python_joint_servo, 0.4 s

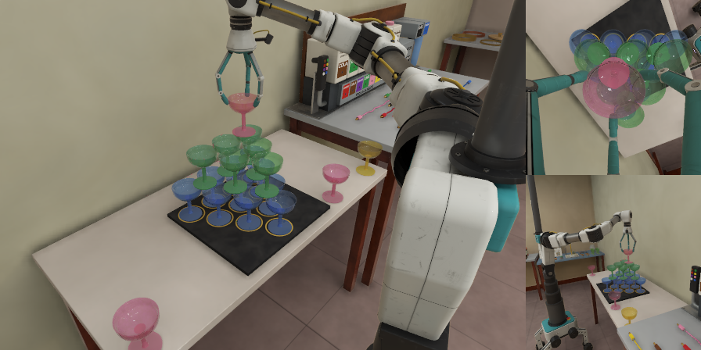R joints 103 62 -81 88 94 -108 -78, 584 -471 372, 0 0 -100, -26 97 0, 84, tips 0 -47 199, 43 25 199, -42 24 199. Torso joints 344. Base. Camera 64 422 771, 38 -75 -55, -89 -45 0
arm.servo_j([1.796, 1.087, -1.419, 1.537, 1.642, -1.888, -1.365])
arm.gripper.move(0.084)
arm.move_thumb(0.000, -0.047, 0.199)
arm.move_index(0.043, 0.025, 0.199)
arm.move_middle(-0.042, 0.024, 0.199)
torso.move(0.344)
base.move(0.000, 0.000, 0.000)

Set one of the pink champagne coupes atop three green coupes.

arm.servo_j([1.760, 1.100, -1.424, 1.553, 1.628, -1.850, -1.366])
arm.gripper.move(0.070)
arm.move_thumb(0.000, -0.042, 0.198)
arm.move_index(0.037, 0.021, 0.199)
arm.move_middle(-0.037, 0.021, 0.199)
